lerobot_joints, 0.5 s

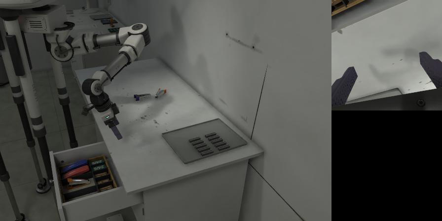R joints -10 101 105 131 105 88 38, 534 -259 210, 33 12 -94, -34 94 0, 102. Torso joints 602. Base. Camera 843 -1331 942, -8 86 -50, 100 9 0
{"j1.pos": -10.3, "j2.pos": 100.9, "j3.pos": 105.0, "j4.pos": 130.8, "j5.pos": 104.9, "j6.pos": 87.6, "j7.pos": 38.4, "grip.pos": 93, "t1.pos": 601.8, "forward.pos": 0.0, "left.pos": 0.0, "turn_left.pos": 0.0}

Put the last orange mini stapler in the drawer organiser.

{"j1.pos": -32.5, "j2.pos": 101.0, "j3.pos": 104.7, "j4.pos": 133.2, "j5.pos": 97.8, "j6.pos": 90.2, "j7.pos": 15.5, "grip.pos": 93, "t1.pos": 602.5, "forward.pos": -0.1, "left.pos": -0.1, "turn_left.pos": 0.0}
